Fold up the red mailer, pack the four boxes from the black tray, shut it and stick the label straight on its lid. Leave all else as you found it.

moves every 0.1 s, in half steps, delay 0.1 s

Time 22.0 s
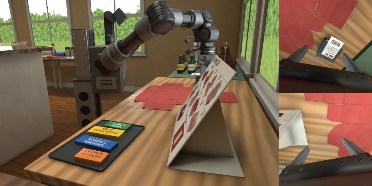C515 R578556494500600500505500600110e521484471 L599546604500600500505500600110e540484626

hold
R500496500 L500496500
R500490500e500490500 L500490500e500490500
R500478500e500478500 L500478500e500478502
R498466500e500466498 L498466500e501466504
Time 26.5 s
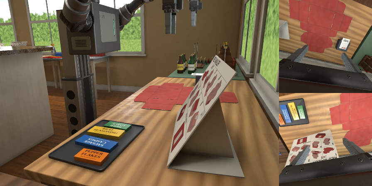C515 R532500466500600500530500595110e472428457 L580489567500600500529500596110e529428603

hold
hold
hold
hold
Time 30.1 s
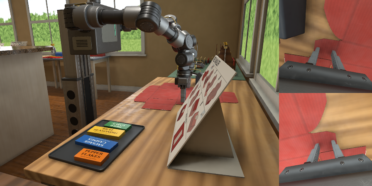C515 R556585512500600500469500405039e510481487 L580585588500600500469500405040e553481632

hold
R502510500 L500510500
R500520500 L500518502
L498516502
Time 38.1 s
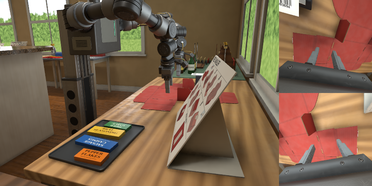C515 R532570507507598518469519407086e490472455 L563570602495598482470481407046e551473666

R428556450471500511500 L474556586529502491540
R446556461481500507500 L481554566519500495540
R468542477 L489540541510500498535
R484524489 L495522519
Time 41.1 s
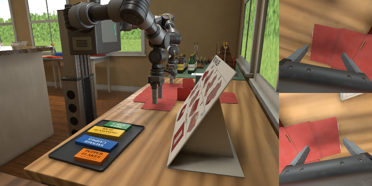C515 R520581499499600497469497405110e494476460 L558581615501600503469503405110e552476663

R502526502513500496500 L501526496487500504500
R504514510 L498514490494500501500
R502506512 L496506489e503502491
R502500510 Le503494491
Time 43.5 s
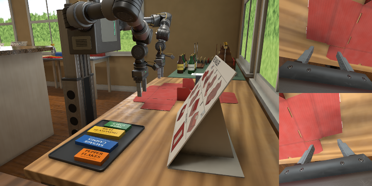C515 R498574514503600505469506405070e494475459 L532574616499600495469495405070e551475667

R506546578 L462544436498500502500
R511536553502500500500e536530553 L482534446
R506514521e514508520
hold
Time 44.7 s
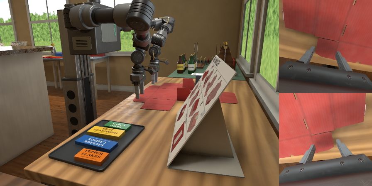C515 R498581526502600506469506405070e502481470 L525581606498600494469494405070e553482656

R498516502 L501516504
R499532506 L499532506
R497538507500502500500 L499536506500502500500e499526504
R501530504 L501530504e500516500
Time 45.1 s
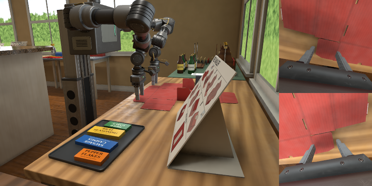C515 R498585527502600506469506405070e502485470 L525585607498600494469494405070e553486657

R500516500 L502516500e499508496
Le500504498
hold
L500506500
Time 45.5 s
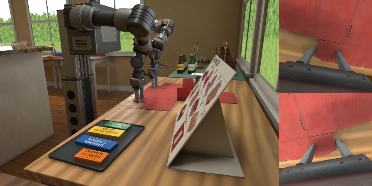C515 R498587527502600505468506405069e502486471 L525587607498600495468495405070e553486655

hold
R500504500 L500504498
R501502504 L497502494
R501502508 L496502490
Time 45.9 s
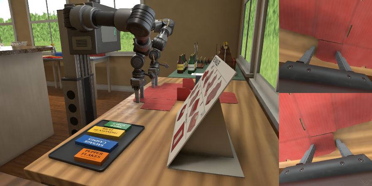C515 R498588527502600505468505405070e502486472 L525587607498600495468495405070e553486655

R504502513 L495502485
R504502513 L495502485
R504502511
R501498506 L499500494
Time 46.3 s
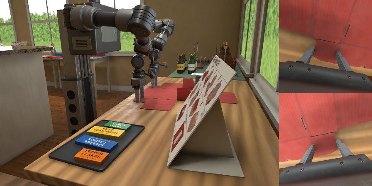C515 R499588528502600505468505405070e503487473 L525587606498600495468495405070e554486653

R501494506 L499494494
R503486506 L497486494
R503474506 L497474492
R504464510 L496464489
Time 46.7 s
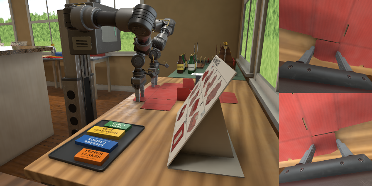C515 R499585529502600505468505405070e503485473 L524585606498600495468495405070e554484653

R505458515 L495458485
R502464510506500499500 L496464490494500501500
R497476494511500496500 L501476506488500502500
R493500483517500495500 L505500517483500505500
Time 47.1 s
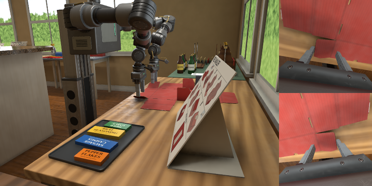C515 R499579530503600508468509406070e502480471 L524579605498600492468492406070e554480656

R493520481519500495500 L505520519481500507500
R496534489517500495500 L504534511483500507500
R499534496513500496500 L503534504487500504500
R503524506510500496500 L499526494490500502500
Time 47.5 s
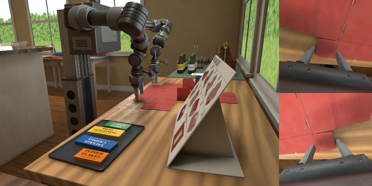C515 R498584527506598519469520407070e493487459 L525584607494598481469480407070e550486670

R504512513 L496514487
R505494515504500497500 L493494483496500501500
R504478513e509480506 L494476487496500503500
R505464515506500497500e505472503 L495464485494500503500
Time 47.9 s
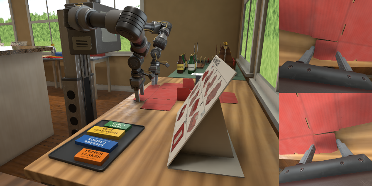C515 R499584529507597521469523408071e493488459 L524584605493597479469477408071e550487671

R506460521508500497500e503472495 L495460481490500504500
R509458529511500496500e499478492 L491458471489500504500
R513458538515500495500e499478496 L487458462487500504500
R516460546517500495495e499488496 L483458452483500505495
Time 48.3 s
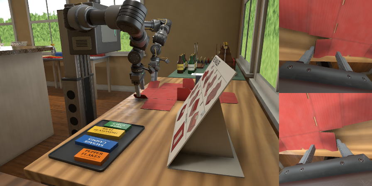C515 R500576533510596527469529409070e493483458 L523576601491596473470472409070e550483671

R517464552521500494500e495498497 L480464447479500508500
R518476558523500492486e493520495 L480476443477500508482
R519492560523500492500e493538495 L480492443477500508500
R518510558521500492490e496550499 L480510445479500508486
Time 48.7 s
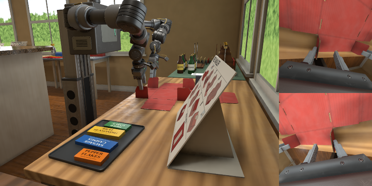C515 R504571544514591540471543414052e493485458 L519571590487591460471458414052e550485671

R517528550517500495500 L483526450483500505500
R515540542 L486540458
R512550532 L488550466494500501500e499548472
R508546523502500500500 L492548477
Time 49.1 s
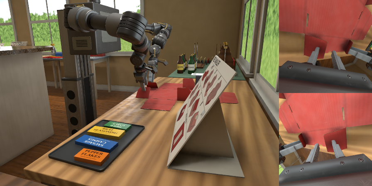C515 R507578553516587547472549418042e494495461 L516577581484587453472450418042e550494668

R502538514 L496540487
R501524508 L497524494
hold
R497494496 L501494504
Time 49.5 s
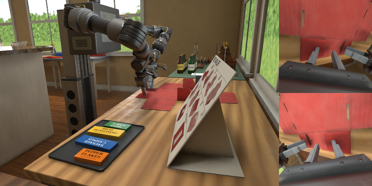C515 R508582554516587547472550418042e494500463 L516582580485587452472450418041e550498666

R496468487 L502468514
R491448471 L509448529
R485440460 L514442542
R479450449e467448451 L515450552
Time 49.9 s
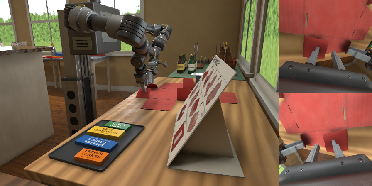C515 R506574550516587547472550418042e491493458 L518574585485586452472450418042e549492672

R480462443 L518462558
R486466433496500501500 L527464562506500499500
R493462424487500504500 L540462564513500496500e487438541
R511466413477500508520 L561466560523500492520
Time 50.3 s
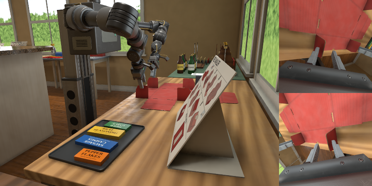C515 R503567537515588544472547416042e483483448 L523566597486588455472453416042e545482684

R533486401470498511500 L587486558531500491500
R548512394466500512540 L605512553535500490540
R556532391464500512540 L613532551539500489540
R553548395464500512540e532482531 L606548550538500487534
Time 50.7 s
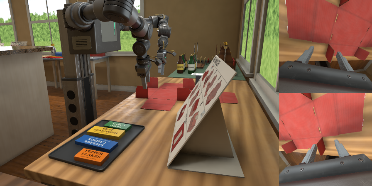C515 R511567517509597525469526409073e484474448 L541567608492597475469474408090e547474680

R548558402464500512536e542498541 L596558548536500488500
R539560420469500509500 L578560541529500489500
R528558442481500505500 L558560530519500493500
R518544466490500502500 L536546518e508514476
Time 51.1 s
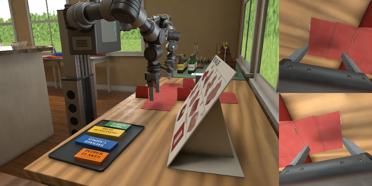C515 R519578501502600506468506405109e489475454 L557578616498600494469494405110e550477671

R507524484 L516524507504500497500e504506487
R502506498
hold
hold
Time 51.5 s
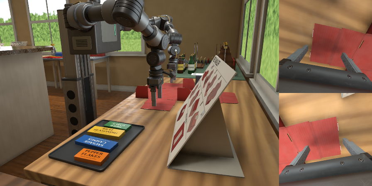C515 R520581499502600504468504405109e490477455 L559581617499600496468496405110e551477669

hold
hold
hold
hold
R498500502
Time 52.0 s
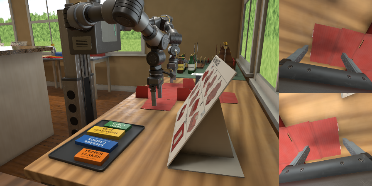C515 R520581499502600504468504405109e490477455 L559581617499600496468496405110e551477669

hold
hold
hold
R500516500 L502518500
R500532500 L502534502
